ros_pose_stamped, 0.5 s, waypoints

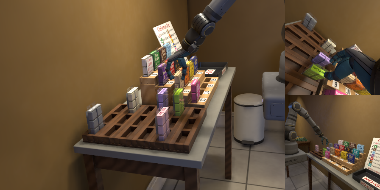R 476 41 952, -1 -1 -100, 97 -23 0, 33, tips 12 17 104, 18 62 105, 4 62 105. Base. Camera 208 1090 1259, 35 -88 -32, -94 -34 -10
pose: {position: {x: 0.4759, y: 0.0411, z: 0.9519}, orientation: {x: 0.784, y: 0.621, z: -0.005, w: 0.001}}
gripper: {position: 0.0328}
thumb: {thumb_x: 0.0122, thumb_y: 0.0168, thumb_z: 0.1043}
index: {index_x: 0.0179, index_y: 0.0621, index_z: 0.1052}
middle: {middle_x: 0.0039, middle_y: 0.0624, middle_z: 0.1054}
base: {forward: 0.0000, left: 0.0000, turn_left: 0.000}

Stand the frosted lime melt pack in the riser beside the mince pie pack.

pose: {position: {x: 0.4763, y: 0.0416, z: 0.9348}, orientation: {x: 0.719, y: 0.695, z: -0.003, w: 0.002}}
gripper: {position: 0.0331}
thumb: {thumb_x: 0.0124, thumb_y: 0.0166, thumb_z: 0.1043}
index: {index_x: 0.0179, index_y: 0.0622, index_z: 0.1052}
middle: {middle_x: 0.0039, middle_y: 0.0615, middle_z: 0.1053}
base: {forward: -0.0001, left: 0.0001, turn_left: 0.000}
